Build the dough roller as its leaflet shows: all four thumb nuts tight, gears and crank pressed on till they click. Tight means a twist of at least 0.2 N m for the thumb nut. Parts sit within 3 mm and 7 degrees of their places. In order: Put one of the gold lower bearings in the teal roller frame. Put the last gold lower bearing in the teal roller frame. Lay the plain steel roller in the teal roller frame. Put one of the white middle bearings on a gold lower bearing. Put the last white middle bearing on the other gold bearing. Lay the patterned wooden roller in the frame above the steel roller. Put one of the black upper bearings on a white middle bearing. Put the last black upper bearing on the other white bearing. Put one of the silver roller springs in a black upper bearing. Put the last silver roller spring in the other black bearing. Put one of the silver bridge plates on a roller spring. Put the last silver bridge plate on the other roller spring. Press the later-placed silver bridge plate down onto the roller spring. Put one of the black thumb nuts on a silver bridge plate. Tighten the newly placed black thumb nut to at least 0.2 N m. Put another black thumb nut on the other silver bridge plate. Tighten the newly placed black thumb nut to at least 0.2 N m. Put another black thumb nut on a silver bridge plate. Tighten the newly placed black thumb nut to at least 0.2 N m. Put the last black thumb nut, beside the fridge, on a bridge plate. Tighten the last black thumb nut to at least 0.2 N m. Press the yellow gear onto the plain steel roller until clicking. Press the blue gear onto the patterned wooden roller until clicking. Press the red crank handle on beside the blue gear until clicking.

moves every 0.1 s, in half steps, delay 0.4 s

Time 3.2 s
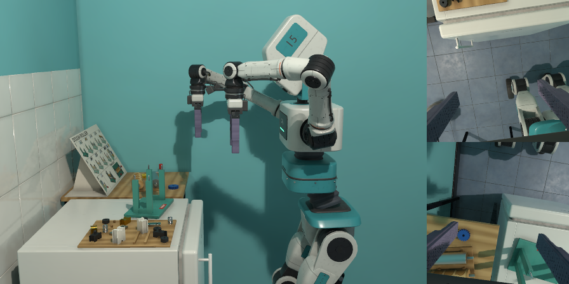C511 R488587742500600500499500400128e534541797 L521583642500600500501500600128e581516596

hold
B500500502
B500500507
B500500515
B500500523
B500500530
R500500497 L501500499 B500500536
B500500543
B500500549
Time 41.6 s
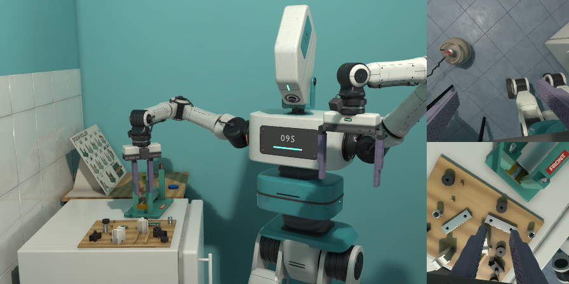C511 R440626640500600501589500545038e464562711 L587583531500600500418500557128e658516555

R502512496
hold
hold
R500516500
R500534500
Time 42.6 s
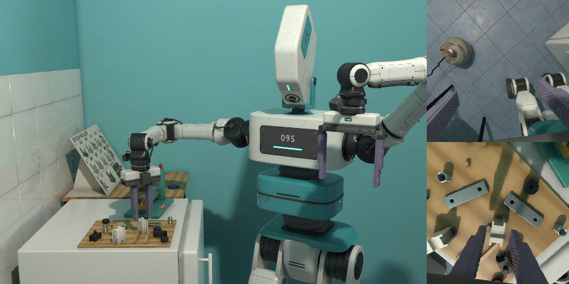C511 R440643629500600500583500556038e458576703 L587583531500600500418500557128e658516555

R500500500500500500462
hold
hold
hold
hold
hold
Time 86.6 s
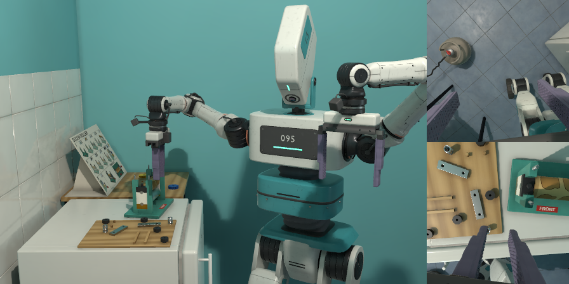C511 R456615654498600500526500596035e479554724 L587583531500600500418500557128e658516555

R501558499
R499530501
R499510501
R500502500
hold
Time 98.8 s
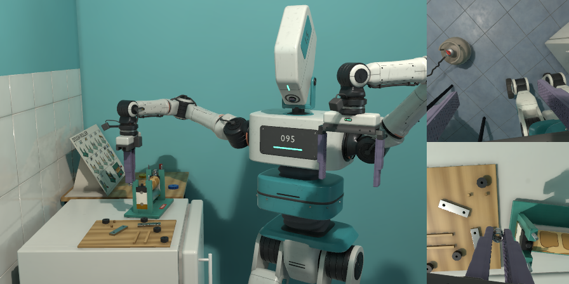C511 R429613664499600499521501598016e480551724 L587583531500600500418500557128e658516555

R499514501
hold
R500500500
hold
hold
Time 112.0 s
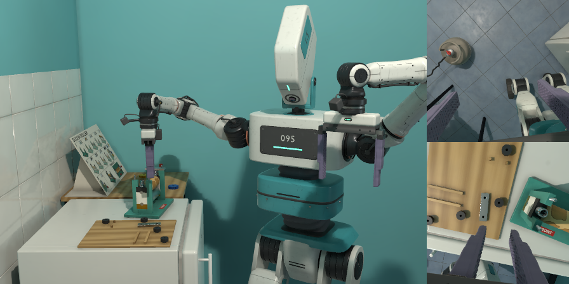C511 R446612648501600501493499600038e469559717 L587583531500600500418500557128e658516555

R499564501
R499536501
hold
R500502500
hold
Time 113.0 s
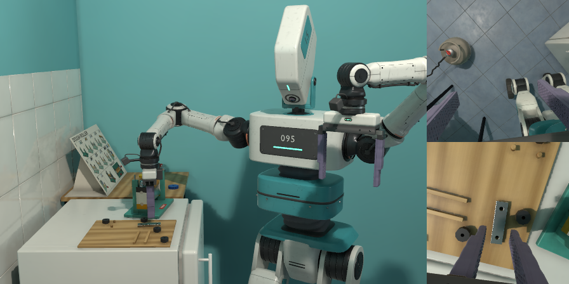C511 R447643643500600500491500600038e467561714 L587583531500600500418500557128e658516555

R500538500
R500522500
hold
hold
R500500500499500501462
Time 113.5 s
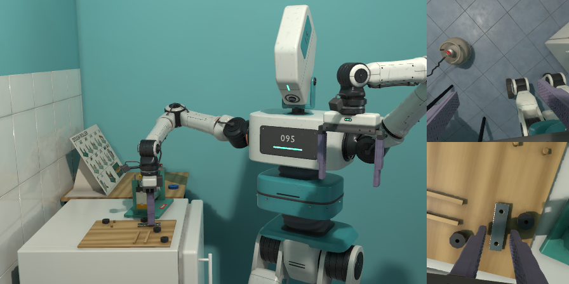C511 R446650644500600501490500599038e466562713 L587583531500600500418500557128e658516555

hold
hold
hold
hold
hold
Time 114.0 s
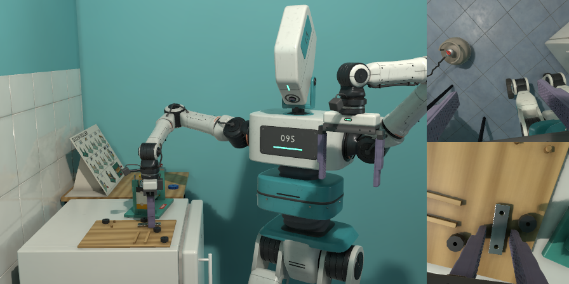C511 R446652643500600500490500599038e465562713 L587583531500600500418500557128e658516555

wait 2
R500474500
R499444501
R498416504501502499500
R497398511500504497500e516490515
R490394528499508499500
R485402546500512500500
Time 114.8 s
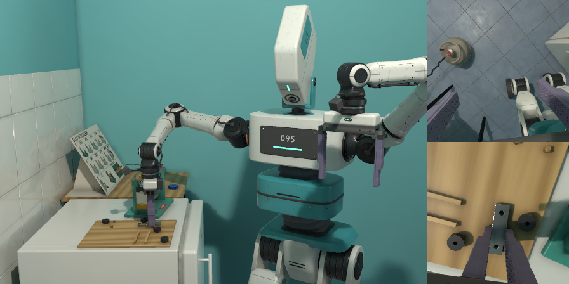C511 R446648644499600500490500599021e467560714 L587583531500600500418500557128e658516555

R480414567501518499500
R476426580501524499500
R474436587500526500500
R474448584501524501500e547482527
R481478562503516500500
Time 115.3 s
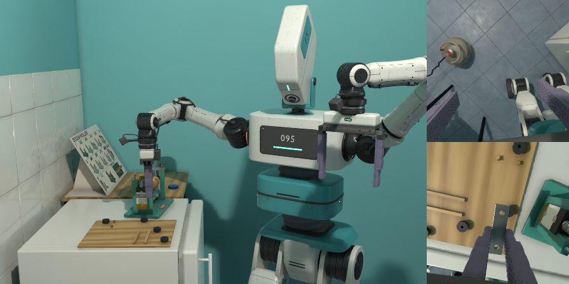C511 R444621651500600499498501600021e476553722 L587583531500600500418500557128e658516555

R489508535503510500500
R494516514
R498508504
hold
hold
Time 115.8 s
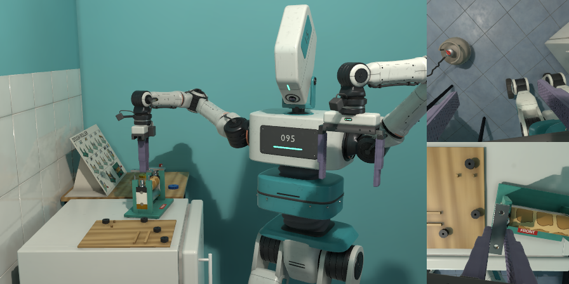C511 R438609671500600499517501599021e486549728 L587583531500600500418500557128e658516555

R500502500
R501506499
R501508499
R500510500499498499500
R500510500
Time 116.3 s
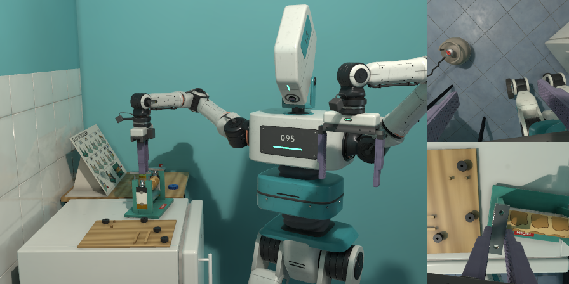C511 R437611673500600500519500598021e487549728 L587583531500600500418500557128e658516555

R500510500
R501510499
R500510500
R500510500
R500510500
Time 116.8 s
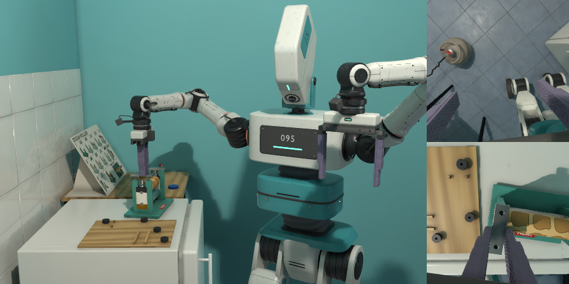C511 R437614673501600500518500598021e487549728 L587583531500600500418500557128e658516555

R500510500
R500510500
hold
hold
R501502501500500500514
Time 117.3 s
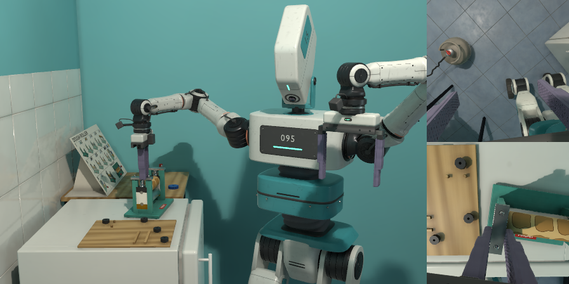C511 R437617673501600500518500598021e487549728 L587583531500600500418500557128e658516555

R501502501500500500509
hold
hold
hold
hold
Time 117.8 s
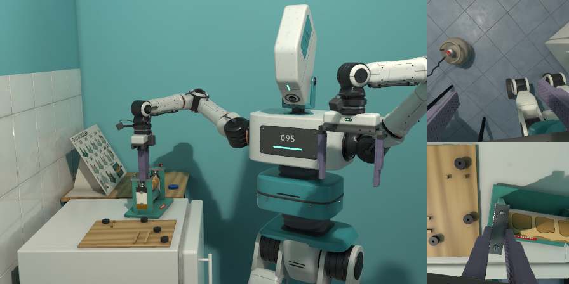C511 R437618673500600500518500598025e488549729 L587583531500600500418500557128e658516555

R500472497500498500500
R500448494500488500500
R501450486500460500500
R501464477500432500500
R501484472500416500500e472526490
R501500472500414500512
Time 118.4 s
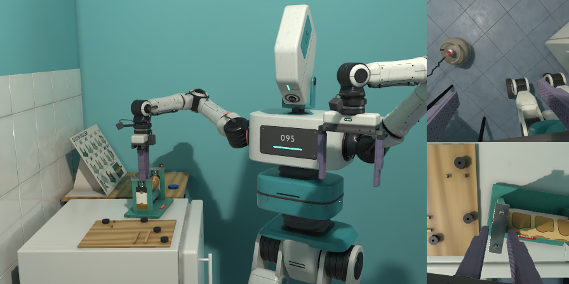C511 R437614672500600500516500599030e487548728 L587583531500600500418500557128e658516555

R503510470500414500500
R503514470500412500500
R503518470500412500500
R500522470500414500500
R500526470500414500500
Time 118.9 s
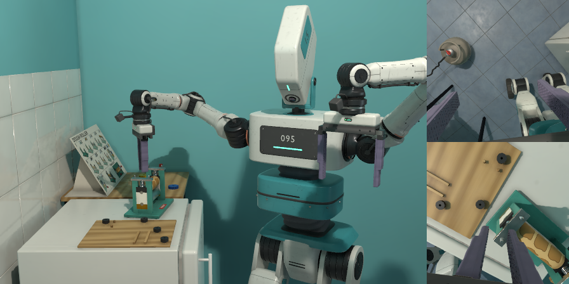C511 R438608666500600500449500586030e481554725 L587583531500600500418500557128e658516555

R501532472500414500500
R501550472499416501500
R502568473499422501500
R501588483500450500500
R502600493500480500500e493508495
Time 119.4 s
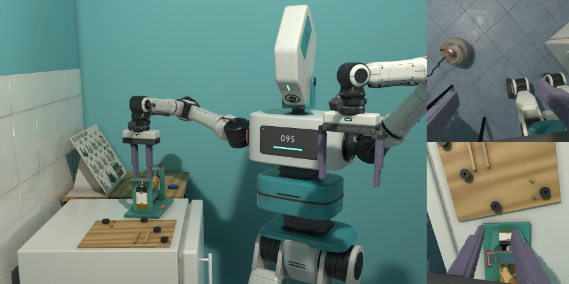C511 R438614657500600500402500520042e474558722 L587583531500600500418500557128e658516555

R501586499
R500560500499500501500
R499532501
R500512500
hold
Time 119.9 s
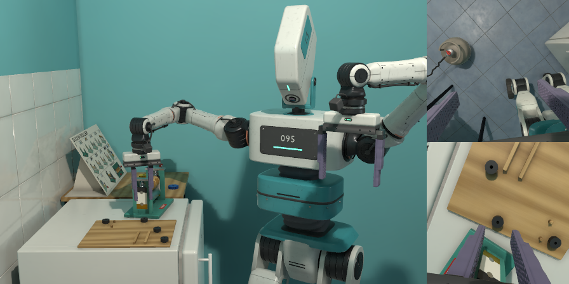C511 R439636653500600500404500472042e472560719 L587583531500600500418500557128e658516555

hold
hold
R499518501
R499536501
R501542501
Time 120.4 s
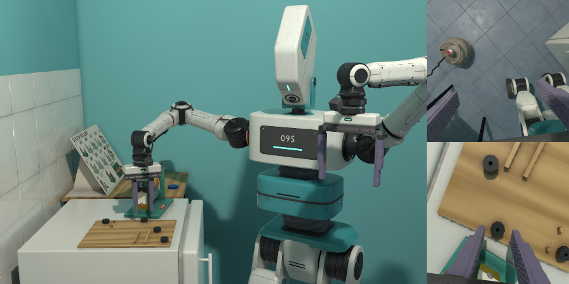C511 R439643653500600500404500472042e471560719 L587583531500600500418500557128e658516555

R500538500
R500522500
hold
hold
R500500500500500500460
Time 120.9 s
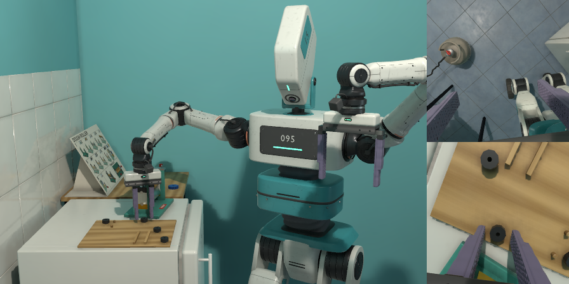C511 R438651653500600500404500472042e470561718 L587583531500600500418500557128e658516555

R500500500500500500460
R500500500500500500460
R500500500500500500461
hold
hold
hold
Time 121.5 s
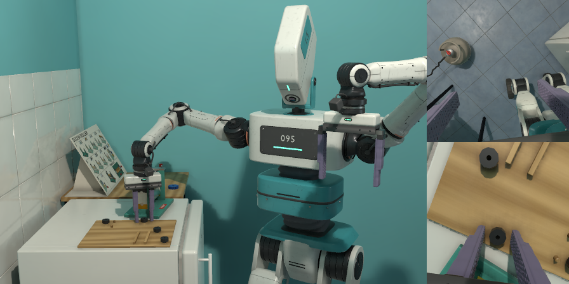C511 R439652653500600500404500472028e470561718 L587583531500600500418500557128e658516555

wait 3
R500474500
R500444500
R500418500
R500400500e512500513
R498390504501494499500
R495392513501482499500
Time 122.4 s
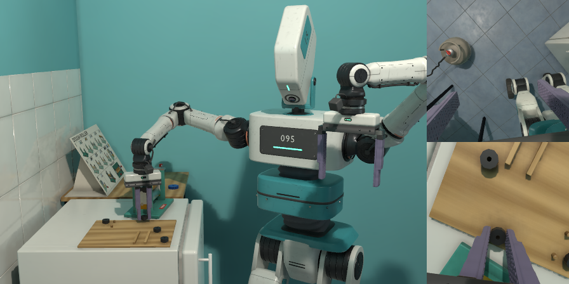C511 R438648653500600500404500473025e470561718 L587583531500600500418500557128e658516555

R487408531501454499500
R478426547501430499500
R474446554501420499500
R472464556500416500500
R474474557501416501500
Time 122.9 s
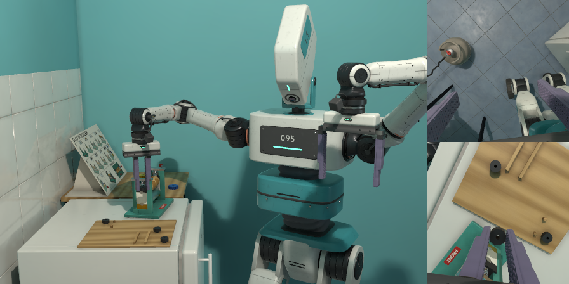C511 R437618656499600500410499456025e474559722 L587583531500600500418500557128e658516555

R477480551501422501500e519488512
R483500538501444501500e515488508
R489520521503468500500
R495520510501486501500
R499510501500496500500
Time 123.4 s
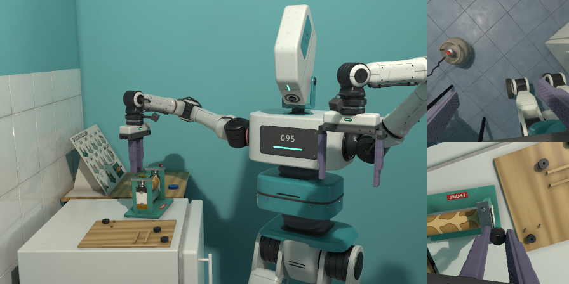C511 R430607671500600499467499406025e480557726 L587583531500600500418500557128e658516555

R500502500
hold
hold
R500504500500498500500
R503508500500496500500
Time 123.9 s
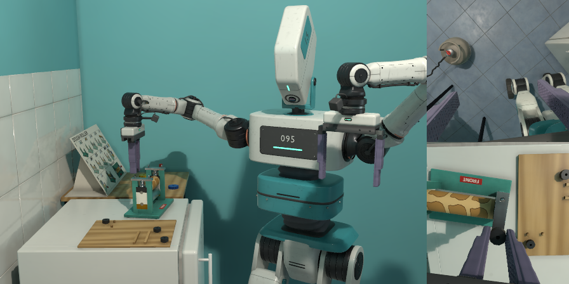C511 R429611674500600500481500402025e481557726 L587583531500600500418500557128e658516555

R506508500500494500500
R506508500
R503510500500498500500
R500512500
R500516500
R500502500
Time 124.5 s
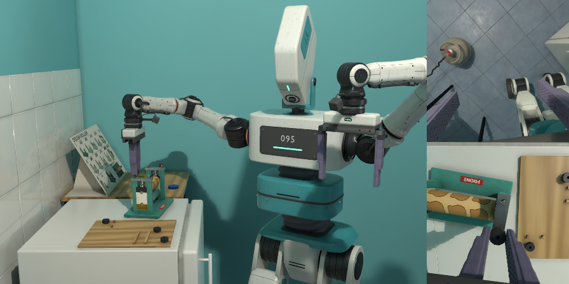C511 R429612674500600500484500401025e481557727 L587583531500600500418500557128e658516555

hold
hold
hold
hold
hold
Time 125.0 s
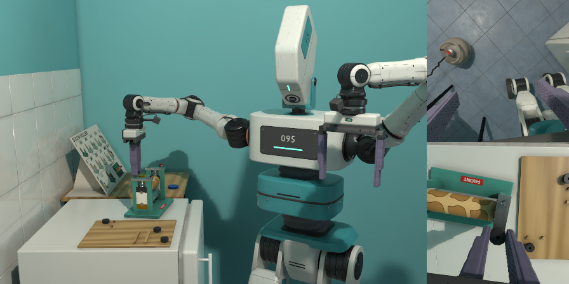C511 R429612674500600500485500401025e482556727 L587583531500600500418500557128e658516555

hold
R500504500
R500506500
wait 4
R501508499
hold
R497506500
hold
R499508501
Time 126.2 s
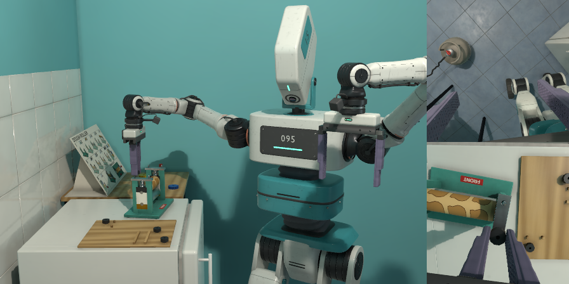C511 R429612674499600500485500401025e482556727 L587583531500600500418500557128e658516555

hold
R500506503
hold
R503508503
hold
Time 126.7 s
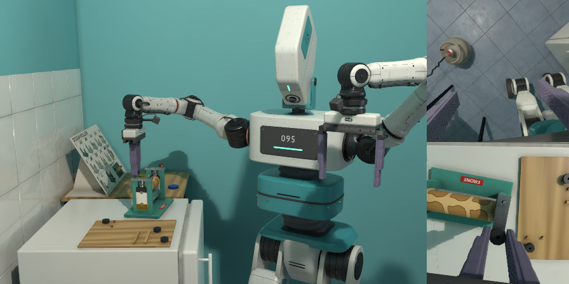C511 R429612674500600500485500401025e482556727 L587583531500600500418500557128e658516555

R503506500
hold
R504508499
R503508497
R502506496
hold
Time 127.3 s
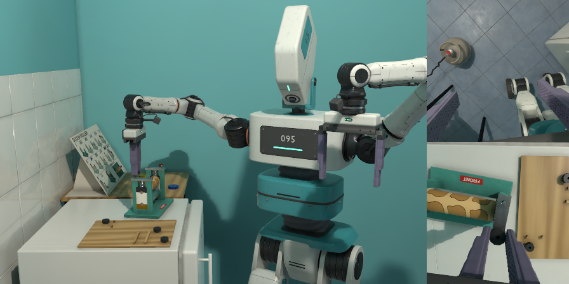C511 R430612674499600500485500401025e482556727 L587583531500600500418500557128e658516555

R499508496
R496508496
R494506497
R493506498
R493508498
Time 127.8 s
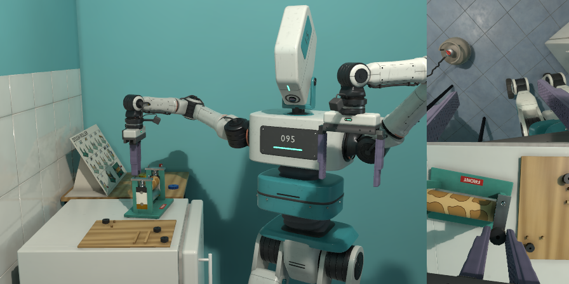C511 R430612674499600500485500401025e482556727 L587583531500600500418500557128e658516555

R494508503
R497506506
hold
R498508507
R501508510
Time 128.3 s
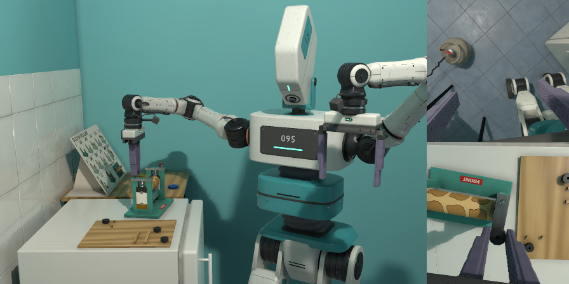C511 R429612674500600500485500401025e481557726 L587583531500600500418500557128e658516555

R503506509
R505508506
R507508505
R508506503
R507506499
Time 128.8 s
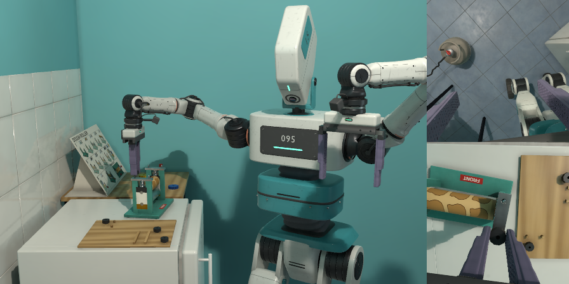C511 R429612675499600499485499401025e482556727 L587583531500600500418500557128e658516555

R506508497
R506508495
R505506493
R503506492
R502506493
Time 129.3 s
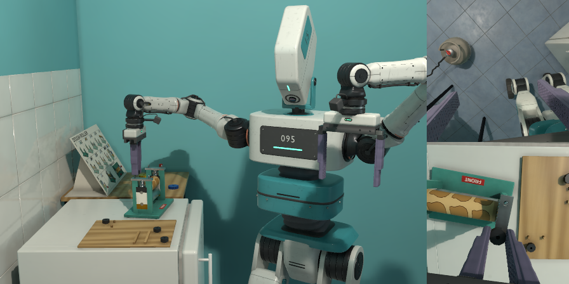C511 R430612675499600500484500401025e483556728 L587583531500600500418500557128e658516555

R499504499
R500502503
R500504503
R499506501
hold
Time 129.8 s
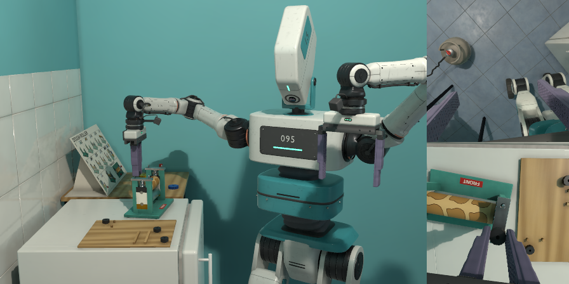C511 R431613674500600500485500401025e482556727 L587583531500600500418500557128e658516555

R500508500
hold
R500510500
R500508500
hold
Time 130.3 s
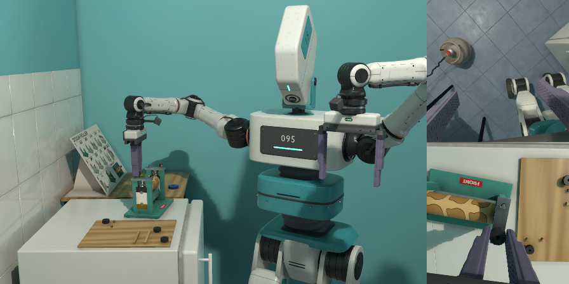C511 R431613674499600500485500401025e483556727 L587583531500600500418500557128e658516555

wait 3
R499506499
hold
R497508500
R499508501
hold
R500506503
hold
